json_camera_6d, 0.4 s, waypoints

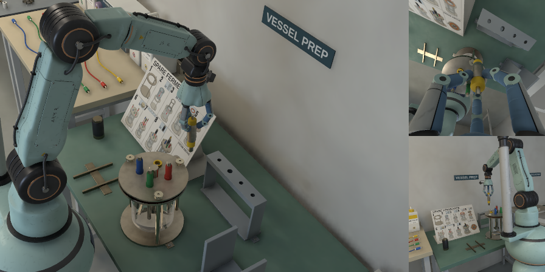R -36 -36 1404, -8 76 65, 47 60 -65, 22, tips 0 -16 146, 17 10 146, -17 11 146. Base. Camera 2036, 8 -76 -65
{"arm": {"position": [-0.036, -0.036, 1.404], "rotation": [0.877, -0.258, 0.406, 0.475, 0.597, -0.647], "gripper": 0.022, "thumb": [0.000, -0.016, 0.146], "index": [0.017, 0.010, 0.146], "middle": [-0.017, 0.011, 0.146]}, "base": [0.000, 0.000, 0.000]}

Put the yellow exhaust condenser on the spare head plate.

{"arm": {"position": [-0.119, -0.027, 1.391], "rotation": [0.881, -0.258, 0.397, 0.468, 0.600, -0.649], "gripper": 0.007, "thumb": [0.000, -0.002, 0.139], "index": [-0.001, 0.000, 0.136], "middle": [0.003, -0.002, 0.135]}, "base": [0.000, 0.000, 0.000]}
